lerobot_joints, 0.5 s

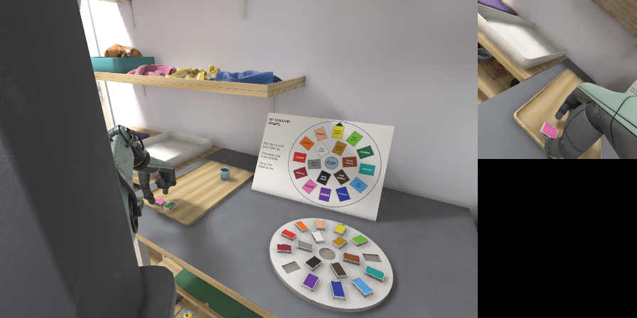R joints -13 -6 101 -27 -69 48, 526 29 44, 0 -1 -100, 86 -52 0, 27, tips 19 24 148, 20 88 150, 8 53 89, -13 48 80. Torso joints 775. Base. Camera -204 -163 484, 91 -10 -40, -11 -99 0
{"j1.pos": -13.2, "j2.pos": -5.9, "j3.pos": 101.0, "j4.pos": -27.1, "j5.pos": -69.1, "j6.pos": 48.1, "grip.pos": 23, "thumb_x.pos": 19.0, "thumb_y.pos": 24.4, "thumb_z.pos": 148.4, "index_x.pos": 19.7, "index_y.pos": 88.0, "index_z.pos": 150.1, "middle_x.pos": 8.4, "middle_y.pos": 52.9, "middle_z.pos": 89.1, "ring_x.pos": -13.1, "ring_y.pos": 48.2, "ring_z.pos": 80.0, "t1.pos": 774.8, "forward.pos": 0.0, "left.pos": 0.0, "turn_left.pos": 0.0}

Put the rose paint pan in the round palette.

{"j1.pos": -13.3, "j2.pos": -5.8, "j3.pos": 100.6, "j4.pos": -27.2, "j5.pos": -68.9, "j6.pos": 49.2, "grip.pos": 24, "thumb_x.pos": 19.2, "thumb_y.pos": 24.5, "thumb_z.pos": 148.4, "index_x.pos": 19.6, "index_y.pos": 87.9, "index_z.pos": 150.1, "middle_x.pos": 8.3, "middle_y.pos": 53.0, "middle_z.pos": 89.3, "ring_x.pos": -13.1, "ring_y.pos": 48.2, "ring_z.pos": 79.3, "t1.pos": 774.8, "forward.pos": 0.0, "left.pos": 0.1, "turn_left.pos": 0.0}
